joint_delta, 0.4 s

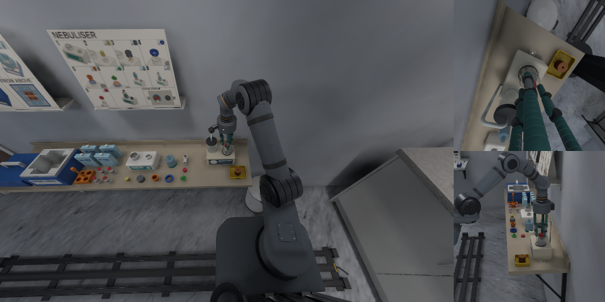R joints 3 -25 43 90 -15 55 30, 601 149 150, 0 0 -100, -38 -93 0, 37. Torso joints 813. Camera 15 167 840, 61 -2 -79, -3 -100 0

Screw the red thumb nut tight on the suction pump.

R531458504492499502083484
